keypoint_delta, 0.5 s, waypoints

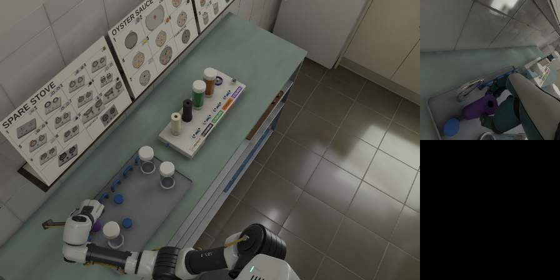R -328 1372 467, 0 100 -1, 3 1 100, 32, tips 15 24 124, 24 72 125, 6 71 125, -10 40 63, -21 39 57. Base. Camera 1485, 6 86 51, 100 -8 0

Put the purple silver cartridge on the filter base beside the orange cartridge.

R539438559500500515499500485t501514497i499490498m499492498r500500495l500501497 B500500500
